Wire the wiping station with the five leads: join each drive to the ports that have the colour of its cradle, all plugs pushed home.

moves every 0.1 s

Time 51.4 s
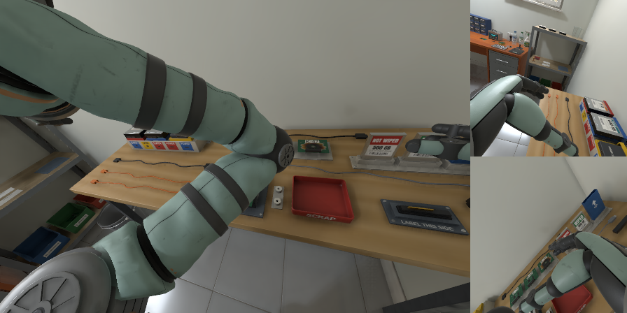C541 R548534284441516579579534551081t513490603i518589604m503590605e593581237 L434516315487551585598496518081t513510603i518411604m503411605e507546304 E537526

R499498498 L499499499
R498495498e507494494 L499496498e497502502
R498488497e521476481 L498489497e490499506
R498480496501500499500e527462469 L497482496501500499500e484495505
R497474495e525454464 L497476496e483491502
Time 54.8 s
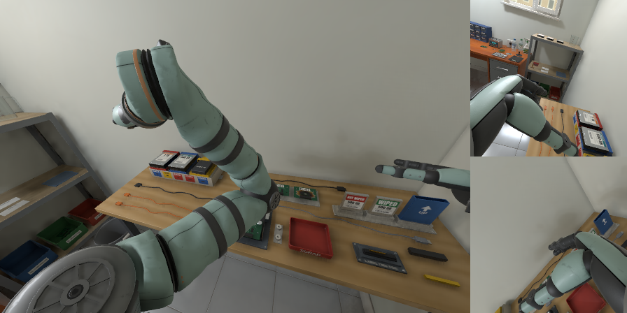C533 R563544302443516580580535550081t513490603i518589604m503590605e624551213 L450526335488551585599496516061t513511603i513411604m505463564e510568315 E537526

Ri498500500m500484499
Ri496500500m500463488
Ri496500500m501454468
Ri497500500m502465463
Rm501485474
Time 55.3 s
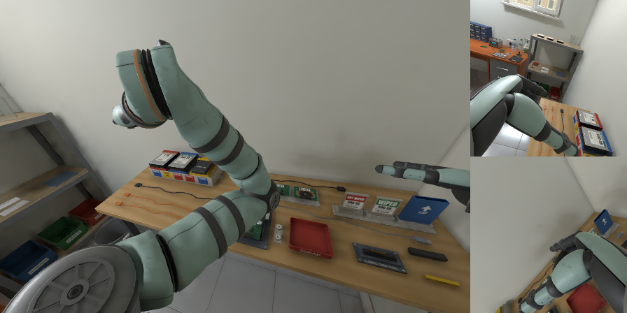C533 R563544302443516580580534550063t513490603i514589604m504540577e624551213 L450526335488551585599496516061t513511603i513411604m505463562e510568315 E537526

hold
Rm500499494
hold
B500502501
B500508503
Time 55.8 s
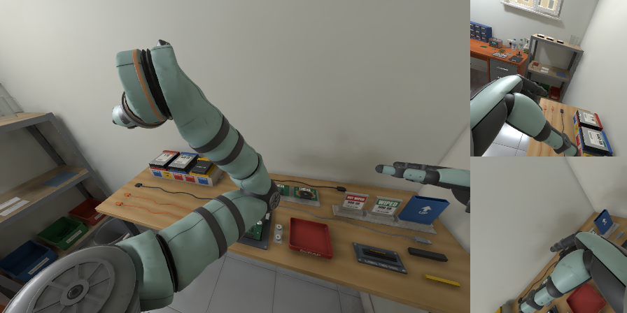C533 R563544302443516580580534550061t513489603i513589604m505536563e624551213 L450526335488551585599496516061t513511603i513411604m505463562e510568315 E537526

B499517506
B498526509
B498533513
B498540515
B498547517
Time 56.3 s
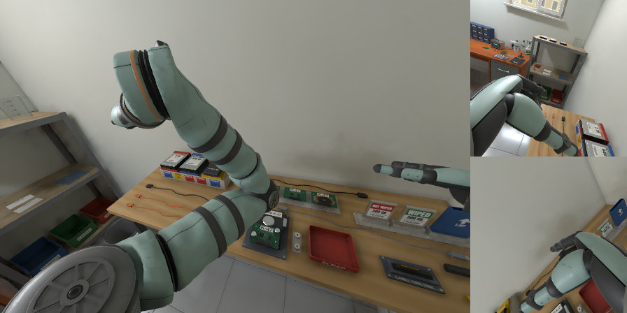C533 R562544303443516580580534550061t513489603i513589604m505536563e621551216 L449526336488551585599496516061t513511603i513411604m505463562e506568317 E537526

B497553520
B496558522
B496562523
B496565524
B496568525
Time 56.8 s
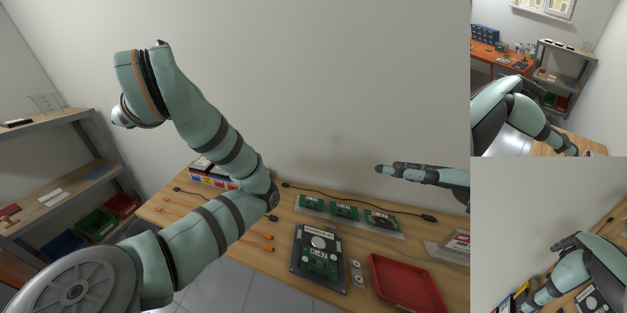C533 R563544302443516580580535550061t513489603i513589604m505536563e623551213 L449526335488551585599496516061t513511603i513411604m505463562e509568315 E537526

B496569526
B496569526
B496568525
B496567525
B496564524
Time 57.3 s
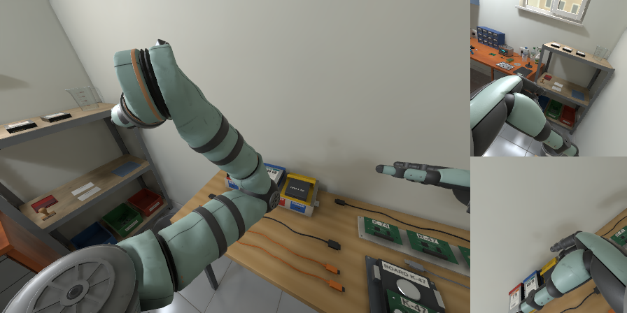C533 R563544302443516580580535550061t513489603i513589604m505536563e624551212 L449526335488551585599496516061t513511603i513411604m505463562e509568314 E537526

B496560522
B497555520
B497549519
B498543517
B498536513
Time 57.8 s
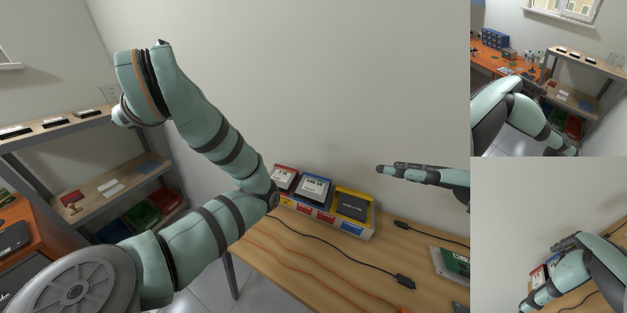C533 R563544302443516580580534550061t513489603i513589604m505536563e625551212 L450527335488551585599496516061t513511603i513411604m505463562e510568314 E537526

B499529510
B499521508
B499512505
hold
hold
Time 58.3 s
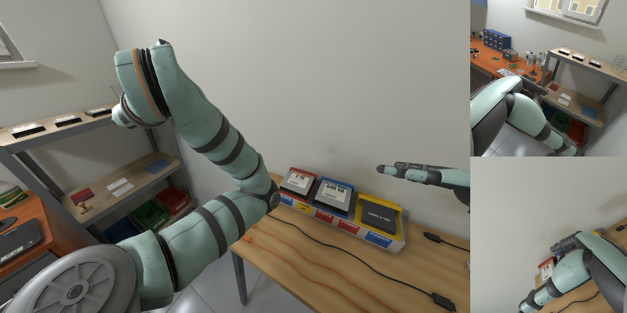C533 R564544302443516580580534550061t513489603i513589604m505536563e625551211 L450527335488551585599496516061t513511603i513411604m505463562e511568314 E537526

hold
hold
hold
hold
hold
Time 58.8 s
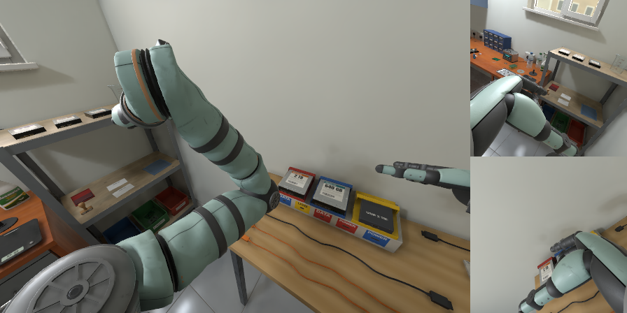C533 R563544302443516580580534550061t513489603i513589604m505536563e624551213 L449526335488551585599496516061t513511603i513411604m505463562e509568315 E537526

hold
hold
E490504
E465513
E433525
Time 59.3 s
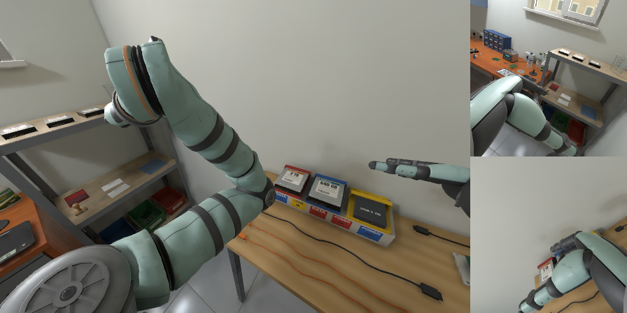C534 R560543305439516578577535553061t513489603i513589604m505536563e624551219 L444526333484551585598496521061t513511603i513411604m505463562e505568315 E535527

E404536
E390541
E394539
E418530
E451518
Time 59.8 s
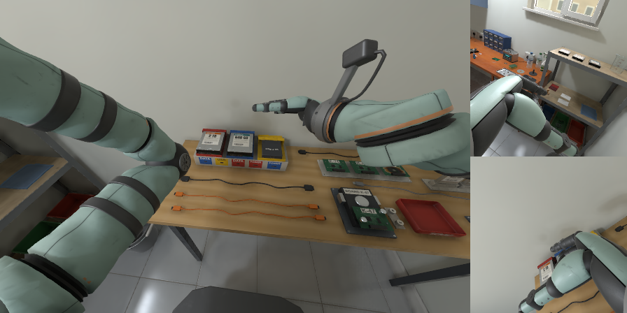C547 R513538325408516537540535585061t513489603i513589604m505536563e612546282 L399521291444551565574496567061t513511603i513411604m505463562e461563306 E504538

hold
hold
hold
hold
hold
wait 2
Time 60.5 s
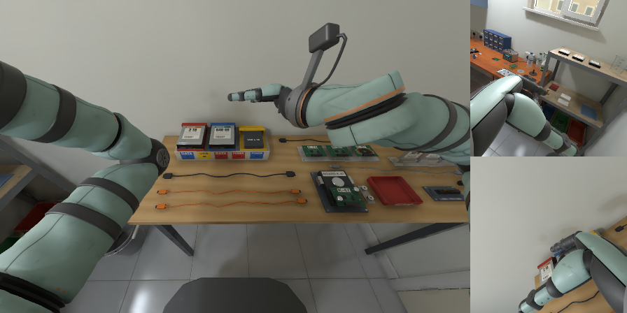C548 R505538326406516530534534588061t513489603i513589604m505536563e608545291 L395520283439551561569496572061t513511603i513411604m505463562e455562303 E500540

L499496501500501502500
L498489507499504508500e492507500
L497481514497507514500e483511500
L498473521495511520500e477514499
L503468529493515527500e470517497
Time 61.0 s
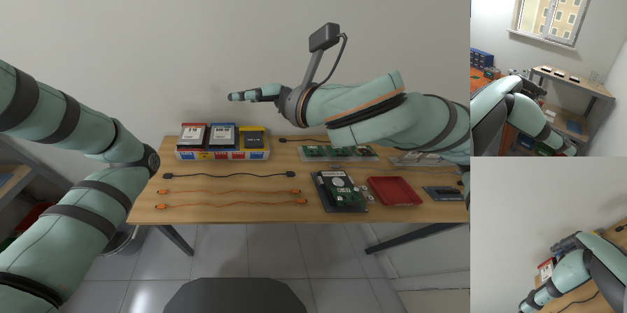C548 R505538326406516530534534588061t513489603i513589604m505536563e608545291 L394510292436539566576519562061t513511603i513411604m505463562e448565303 E500540

L511466538489519532500e463522495
L521470549484522536500e458523491
L533480559478525539500e453525486
L544498566472528541500e450525481
L551522570466530540500e448523476
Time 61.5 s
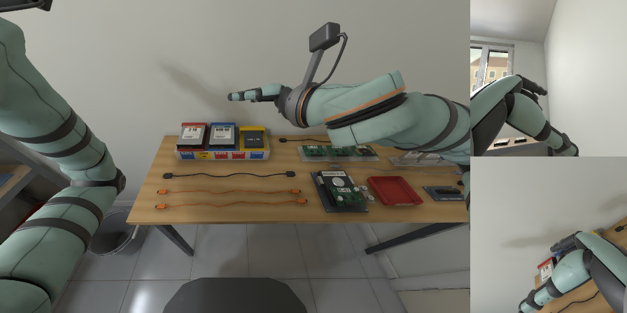C548 R505538325406516530534535588061t513489603i513589604m505536563e608545291 L408500320445527579560579515061t513511603i513411604m505463562e425577297 E500540

L555549569460531538500e449520471
L554575563455533535500e451514469
L546596552452533531500e454508469
L533608536451530526500e458502470
L520610517452527519500e463496471
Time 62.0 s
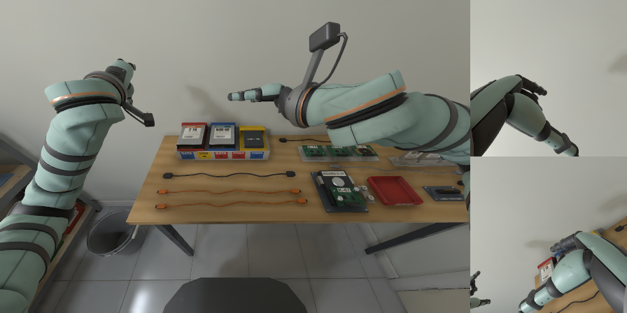C548 R505538325406516530534534588061t513489603i513589604m505536563e608545291 L435552352462569562484561422061t513511603i513411604m505463562e400583281 E500540

L508604498455523512500e467494473
L500591485460519507500e473493476
L496573479467514504500e479493480
L494553479475509501500e485494485
L495534483482506499500e491496491
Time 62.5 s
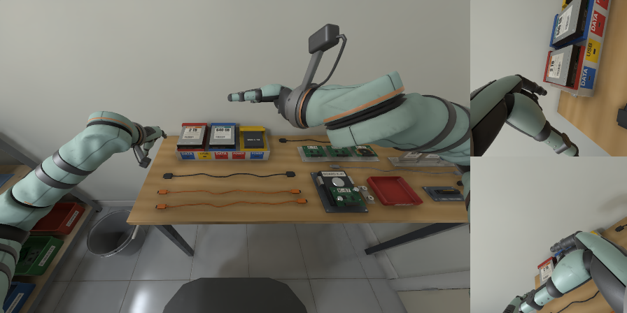C548 R505538326406516530534534588061t513489603i513589604m505536563e608545291 L434594343466592521457505410061t513511603i513411604m505463562e387580269 E500540

L498516490490503499500e496498496
L500504496e499499500
L501499499
hold
hold
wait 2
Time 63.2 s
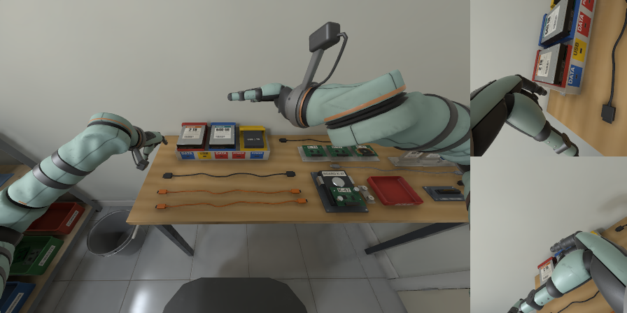C548 R505538325406516530534534588061t513489603i513589604m505536563e608545291 L434597342467593516456500410061t513511603i513411604m505463562e386579268 E500540

L501497498
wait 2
L500498499
hold
R502499500498502503500
R504500503495504507500
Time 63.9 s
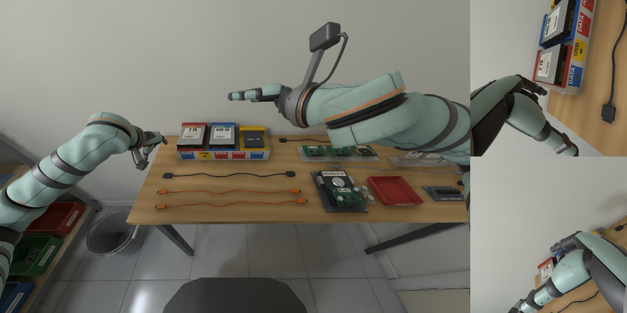C548 R506538326406515531534536587061t513489603i513589604m505536563e608545291 L434596341467593516456500410061t513511603i513411604m505463562e385579268 E500540

R505501506491506510500
R508502509488509514500
R511503511486512518500
R513505513483515522500
R515506515481518525500
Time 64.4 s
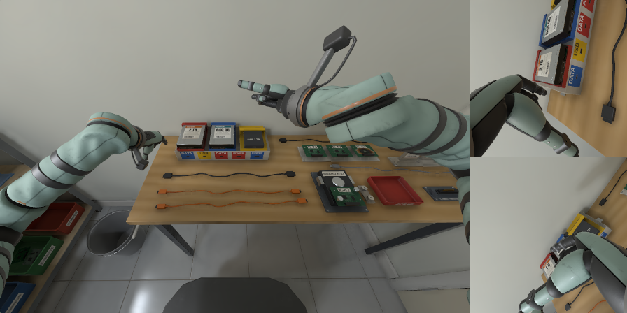C548 R511539332412497547534566567061t513489603i513589604m505536563e609549290 L434596341467593516456500410061t513511603i513411604m505463562e385579268 E500540

R518509516479520528500
R521512517478522531500
R524515517477525534500e503512497
R526519516476527536500e503512496
R527522514476529538500e502514496
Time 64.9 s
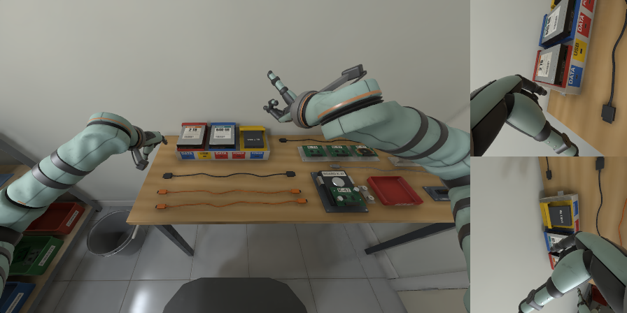C548 R524547344450482584501598521061t513489603i513589604m505536563e610556289 L434596341467593516456500410061t513511603i513411604m505463562e385579268 E500540

R528525512476532539500
R529527510477534540500
R528529507478535541500
R527531504479536540500
R524531501480536539500e502513495
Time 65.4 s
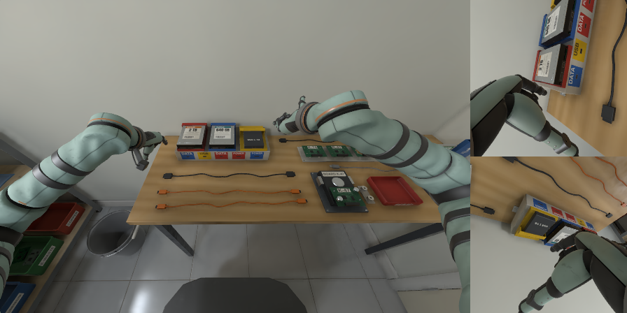C548 R541565350517512598435576502061t513489603i513589604m505536563e611566286 L434597341467593516456500410061t513511603i513411604m505463562e385579268 E500540

R522530499482537538500e503512494
R520529497484537537500e502514493
R517528496486536535500m500500499e502514493
R515526495487535532500
R513523495489534529500
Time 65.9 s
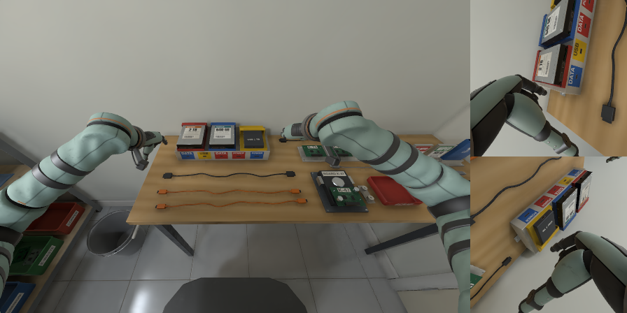C548 R553583348548563561413526542061t513489603i513589604m505536562e613572282 L434596341467593516456500410061t513511603i513411604m505463562e385579268 E500540

R511520496491531526500
R509518496492528523500
R507515496494525520500
R506512496495522516500
R505509497496518513500
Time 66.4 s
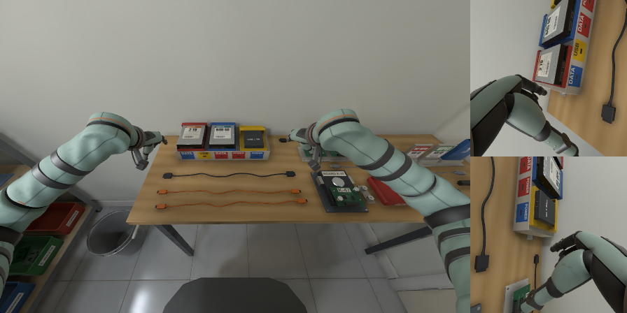C548 R557594345539588526440503580061t513489603i513589604m505536562e613578278 L434596341467593516456500410061t513511603i513411604m505463562e385579268 E500540

R503506498498513510500e501502498
R502504498499509506500
R502501498499505503500
R501499499
hold
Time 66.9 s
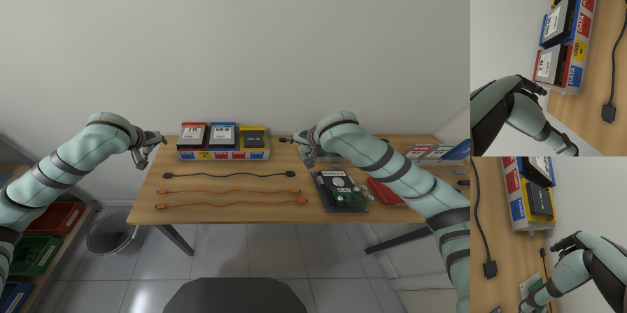C548 R558597344533593518453500588061t513489603i513589604m505536562e614578278 L434596341467593516456500410061t513511603i513411604m505463562e385578268 E500540

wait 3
R500498498
R500497498
R500497498
hold
hold
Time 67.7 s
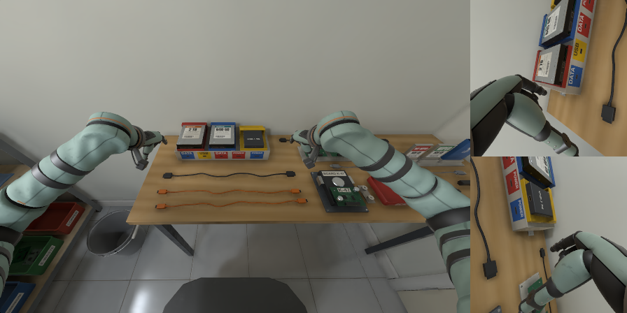C548 R558596344533593518452500588061t513489603i513589604m505536562e614578278 L434596341467593516456500410061t513511603i513411604m505463562e385579268 E500540

R500501499500501500500t500502500i500499500 L500500499500499500500t500499500i500501500
R499503499500503501500t500507501i500493501 L500503499500497499500t500493501i500507501
R499507499500507502500t500510499i500489496 L501507499500493498500t500490499i500511496
R499511500499510503500t500512494i500485489 L501511498500490497500t500488494i500515489
R499513500499512504500t500513487i500488487 L501513499499488497500t500487487i500512487
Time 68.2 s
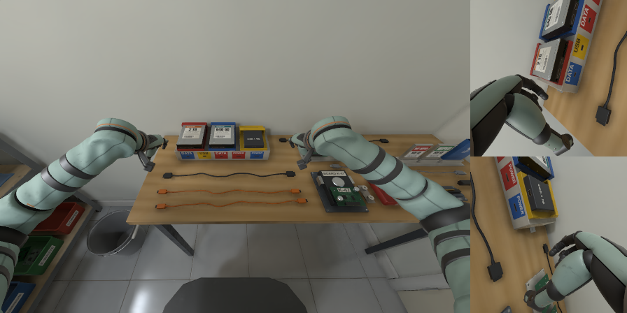C548 R558601344531594513463500593039t513503601i513572597m505536562e612580278 L434601341468594512467501406040t513498601i513428597m505463562e386581268 E500540

R498515499499513504500t500510488i500490491 L502515499499486497500t500490488i500510491
R499516499499514504500t500510492i500492496 L502516499499486496500t500489492i500508496
R499517499499514504500t500508497i500497499 L501516499499486496500t500492497i500503499
R499518499499513504500t500504499i500497500 L501518499500486496500t500497499i500503500
R500519499500511503500i500498500 L500519499500488497500i500502500
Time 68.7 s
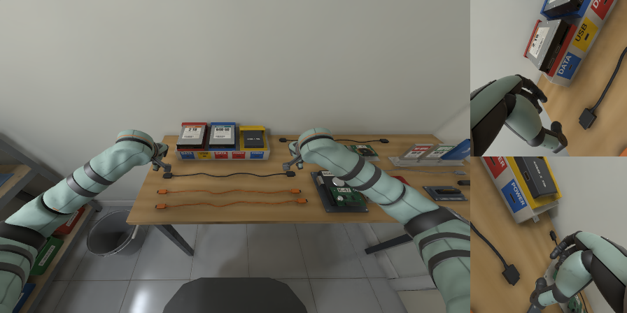C548 R557611344526597503488500599023t513515591i513564591m505536562e608586278 L435611341473596503493501400023t513486591i513436591m505463562e391587269 E500540

R501520499500508502500t500507499i501491498m500500498 L498520498499491498500t500494499i501509498m500500498
R502521499500506502500t500502500i500499500m501500500 L498521498500494498500t500498500i500501500m501500500
R502516499500503501500t501505499i501494499m500500499 L498516499500497499500t501494499i501506499m500500499
R502510499500501500500t500498500i499503501m500500501 L498510499t500501500i499497501m500500501
R501505499 L499504499
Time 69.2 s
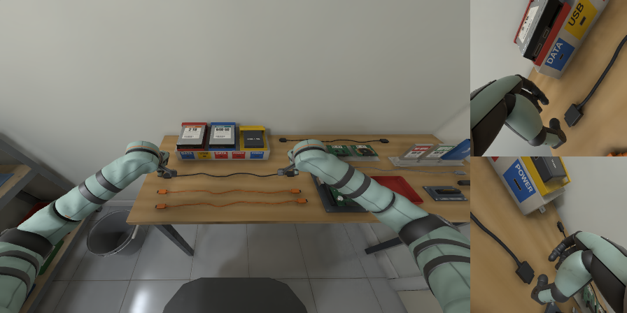C548 R558620344524597501496500600015t514519590i514558591m505536561e607591276 L434620341475597500501500400016t514481590i514442591m505463561e392591266 E500540

L500500499
Ri500502500 L500499499i500498500
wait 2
R501501500 L500501499
R500505500 L501505499
R499511499 L502511499501499500500
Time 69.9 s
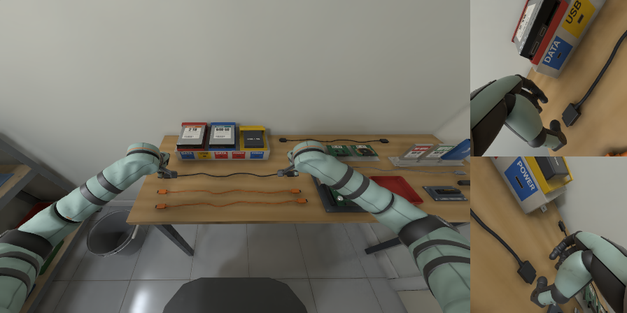C548 R558622344524597501496500600020t513517590i514562591m505536562e607592275 L434622341475597500501500400020t513483590i514438591m505463562e392592266 E500540

R500516499 L502516499
R501517499 L500517499500499500500
R501515500 L500516499
R501511499 L500512499
R501507499 L499507499
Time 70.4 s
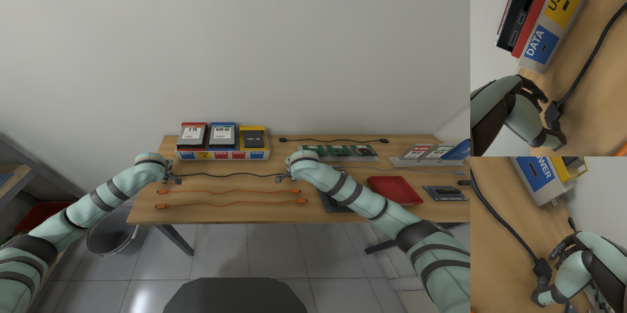C548 R558630344524597501496500600020t513517590i514562591m505536562e606595273 L434631341475597499502500400020t513483590i514438591m505463562e394596264 E500540

R500504499 L499503499
R500501499 L500501499
hold
hold
R500499499t501502500i500497500 Lt501498500i500502500
Rt501505500i500495500 Lt501495500i500505500
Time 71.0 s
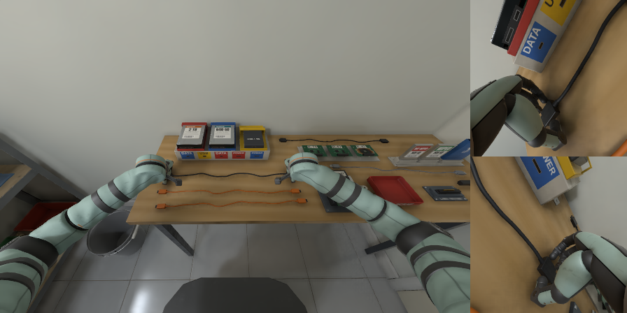C548 R558632344524597501496500600019t514518590i514561591m505536562e606595273 L434632341475597500502500400019t513482590i514439591m505463562e394596263 E500540

R500498499
Ri501495500 Li501504500
Ri500495500 Li500504500
Rt500502500i500495500 Lt500499500i500504500
Rt500499500i500499500 Lt500498500i500502500
Rt500504498i501496497m500500498 Li500502499
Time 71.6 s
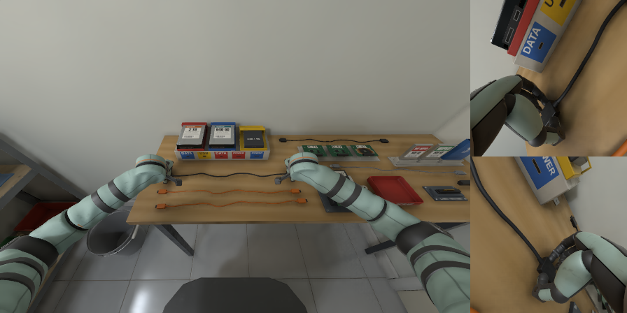C548 R558632344524597501496500600012t514521591i514555592m505536562e606595273 L434632341475597500502500400012t514478590i514444591m505463562e394596263 E500540

Rt501508497i502492496m500500497 Lt501494498i501506498m500500497
Rt501509497i502491496 Lt501491496i502509496
Rt501510497i502489496m500500497 Lt500493497i501507497
Rt501511496 Lt501495498i501506498m500500497
Rm500500497 Lt500496499i500505499
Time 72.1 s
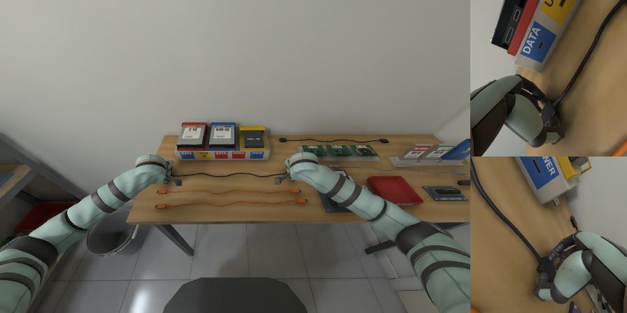C548 R558632344524597501496500600011t514522591i516554592m505536558e606595273 L434633341475597500502500400011t514477590i515445591m505463559e394596263 E500540

R500497499 L500497499m500500497
R500495499 L500495499i501505499
R499489499m500500498 L501488499m500500498
R499481499 L502480499
R498470499 L503470499m500500498
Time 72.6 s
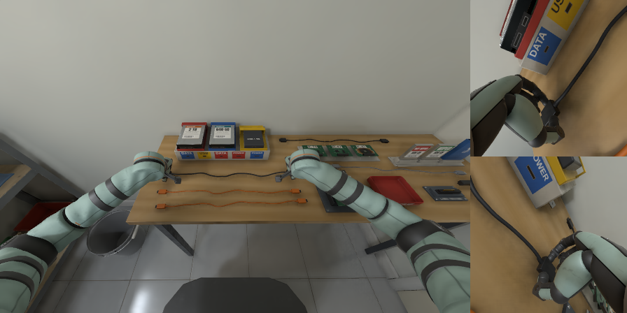C548 R558628344524597501496500600010t514523591i516555592m505536555e606594273 L434628341475597500502500400011t514477590i515445592m505463555e394595264 E500540

R497462499m500501498 L504463499
R497462499500498500500 L505462500500502499500
R498465499500495500500 L507464500500505500500m500499499
R499472499500490500500 L510471500500510500500
R499478499500486500500 L513479500500515500500
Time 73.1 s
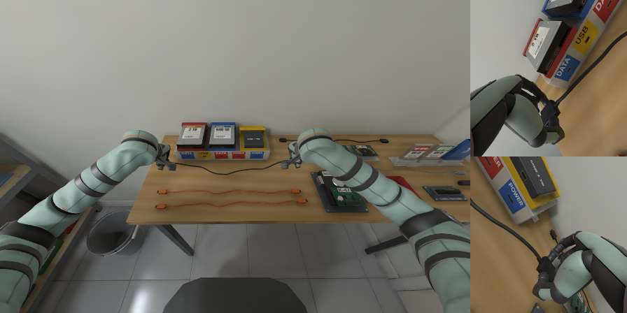C548 R556610344524597503487500599011t514523591i516555592m505537553e608587278 L438610341476597502494500400011t514477590i515445592m505462553e393589270 E500540

R500482499500484500500 L514483500500517500500
R500484499500483500500 L515483500500517500500
R501484499500483500500 L515484500500518500500
R500484499500483500500 L514484500500518500500
R500484499500484501500 L514484500500517500500
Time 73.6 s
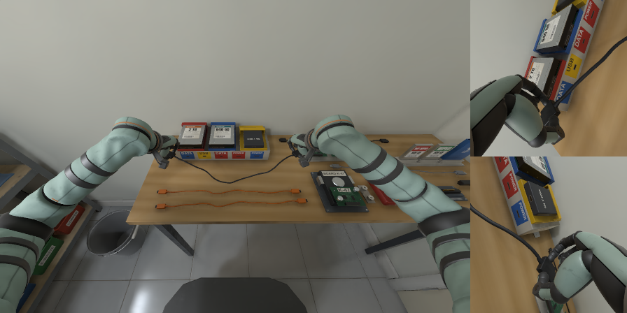C548 R556601344522597511457500590011t514523591i516555592m505537553e613582276 L446601342477597510461500408011t514477590i515445592m505462553e393584273 E500540

R500486499500485501500 L513486500500516499500
R500489499500489500500 L510489500500512499500
R500492499500493500500 L506493500500507500500
L502496499500503500500
hold
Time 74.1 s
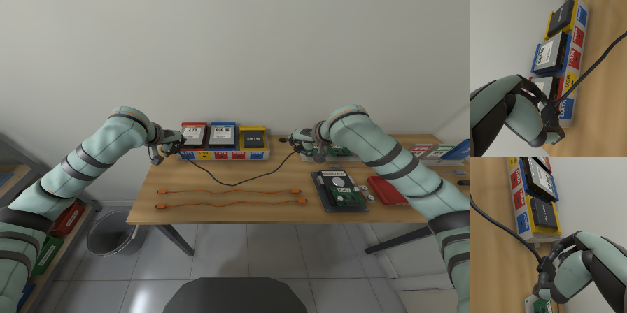C548 R556596345519597514441500581011t514523591i516555592m505537553e615579276 L451597342480597514444500417011t514477590i515445592m505462553e393582275 E500540

L500498499
hold
L501499499
R498500499500498500500 L503500499500501500500
R494501499500496500500 L506501499500503500500
R488502500500492500500 L511504500500505500500
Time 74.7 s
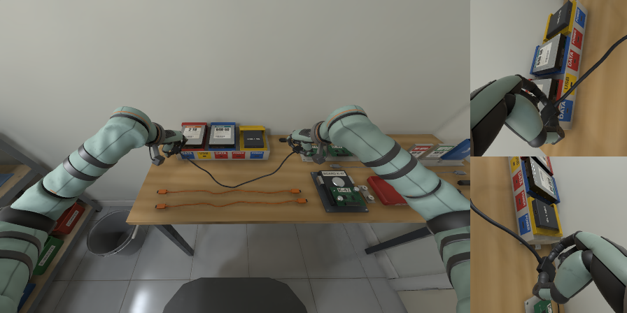C548 R555597345519597515440500580011t514523591i516555592m505537553e614580276 L452597343480597514443500418011t514477590i515445592m505462553e394583275 E500540

R482504500500488501500 L517507501500506500500
R478506501500485501500 L522509501500508500500
R476507501500483500500 L524510501500509500500
R475507501499483501500 L525510501500510500500
R474507501499483501500t502510496i501488494 L525510500500510500500
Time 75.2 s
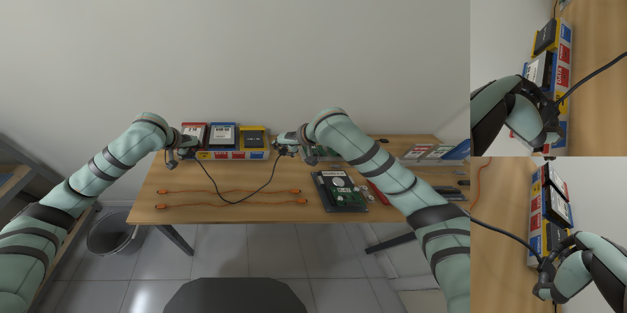C549 R543601345513597518419500559011t514523591i516555592m505537553e608583280 L464603344482597517430499428011t514477590i515445592m505462553e401587279 E500540

R475507501500482501500 L525510501501509499500
R475507501500482501500 L525511501501509499500
R477509501500483501500 L522513500500510500500
R480512502500483501500 L518516500500510500500e515511500
R484518504500483500500 L512520500500510500500e512513496
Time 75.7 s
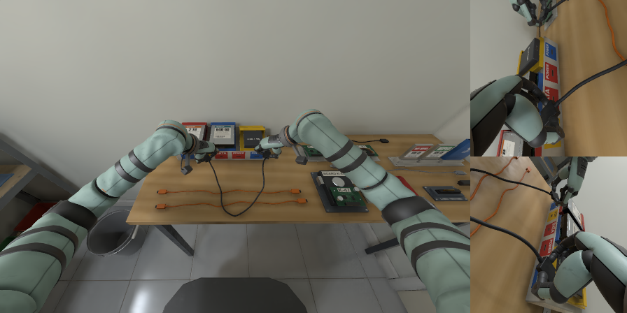C548 R529607347505598521404499528011t516522591i515554592m505537553e599587285 L477611345486597520418500442011t514477590i515445592m505462553e409592281 E500540

R488522506500483500500 L507524500500510500500
R492524507500484501500 L503527500500509499500
R495524507501487501500 L500528501500507499500
R498522506501491500500 L498526502501505500500
R499518505501494500500 L497522503501503500500
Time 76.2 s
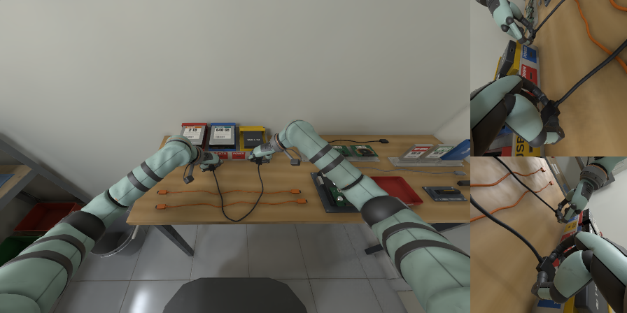C548 R525621351499598521400498502011t516522591i515554592m505537553e591592286 L478627346489597522410500456011t514477590i515445592m505462553e412598277 E500540

R499512503 L498515503500501500500
R500506502 L499510502t501496499i500505498
L499505500
R500499499 L499502499
hold
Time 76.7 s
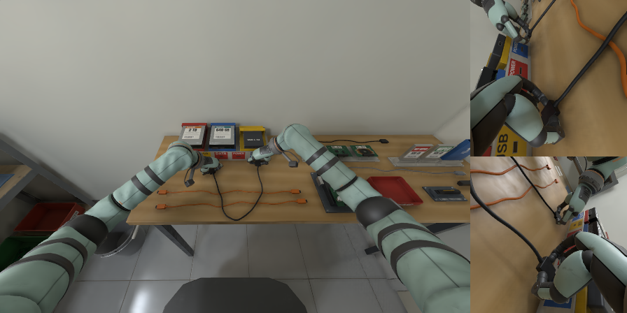C548 R525625353498598522400498500011t516522591i515554592m505537553e589593286 L478633348489597522410500456011t514477591i514445591m505462553e412600276 E500540

hold
Lt501494498i501507497
Lt501493497
Lt501494498i501506497
Lt500498499i500502499
Lt500501500i500499500
Lt500502500i500499500
Lt500503500i500498500
Rt499510495 Lt499503500i499497500
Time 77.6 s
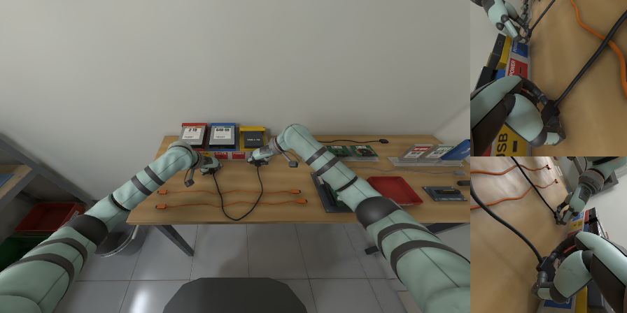C548 R525625353498598522400498500011t516522591i515554592m505537553e589593286 L478633348489597522410500456014t515479590i515444591m505462553e412600276 E500540

Lt499506500i499493500m500500501
Lt499506500i499492501m500501504
Li499493501m500502506
Lt500501500i499495501m500501506
Lt500499500m500500505
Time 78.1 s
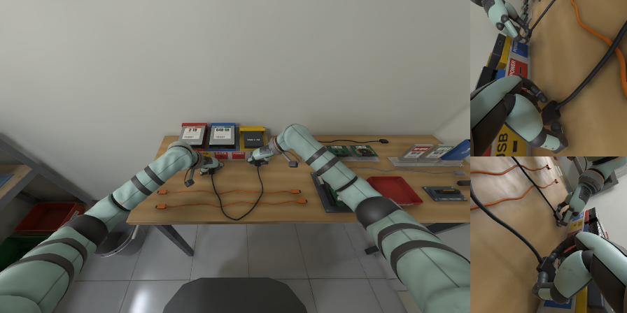C548 R525625353498598522400498500011t515523591i514555592m505537553e589593286 L478633348489597522410500456023t513486590i513436591m505464559e412600276 E500540

L500496500
L501492499m500500502
L501484498i500501500
R500498499 L501476496501501500500i500503500
R500498500 L505474494503503501500
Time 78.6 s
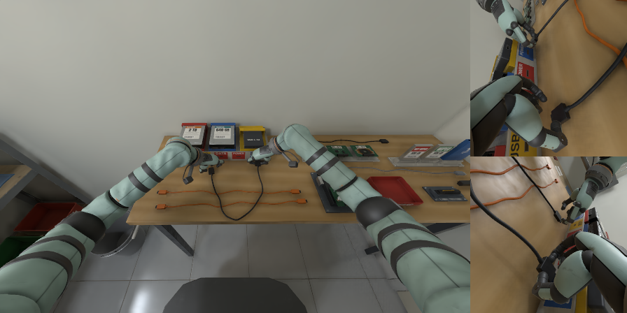C548 R525625353498598522400498500011t515523591i514555592m505537553e589593286 L478627347489597522410500457023t514485590i513435592m505464562e411598278 E500540

R500499500500499500500 L510476493505506501500
R500499501500498499500 L515481493508508502500
R500499502500498499500 L518487493510510502500
R500500502501498500500 L519489492511512502500
R500499502501497500500 L520490492511512503500e508505501
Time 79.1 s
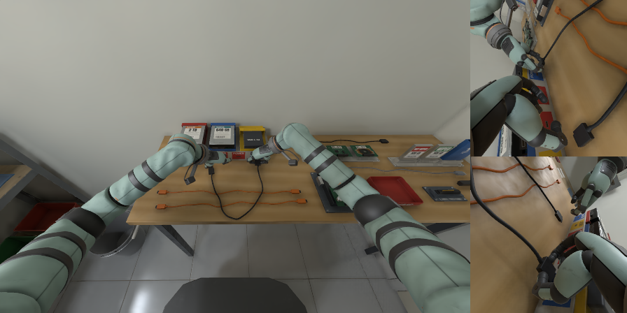C548 R525626354498597522400499496011t515523591i514555592m505537553e588592287 L486618344491592539404502472022t514485590i513437592m505464562e412596279 E500540

R500499502 L520490492511511503500
R500499502501498499500 L519490493511511502500
R500499502501497499500 L519490493511512502500
R500500502 L518490493510511502500
R500499501500499500500 L513492495507508502500
